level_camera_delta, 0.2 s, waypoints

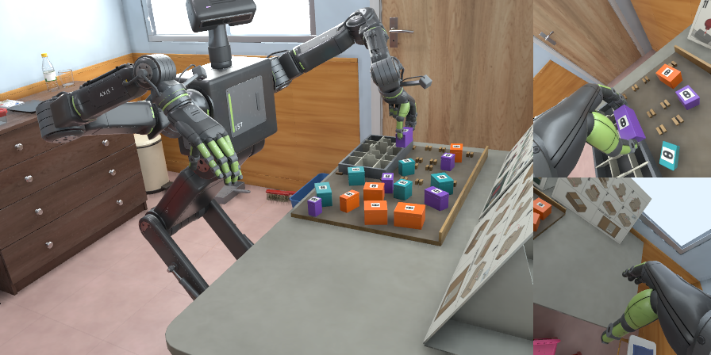R -145 407 964, 0 100 0, 80 0 -60, 96, tips 15 -12 123, 21 106 124, 4 106 125, -13 107 122, -28 104 102. L 348 540 1446, 1 100 -1, -55 0 -84, 60, tips 15 -9 125, 24 -84 126, 7 -84 125, -10 -41 57, -22 -41 51. Camera 658, -4 41 91, 100 10 0

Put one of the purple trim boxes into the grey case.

R500500500500500500500 L479506523501496501485t501492499i499504500m500504499r500500500l500500500
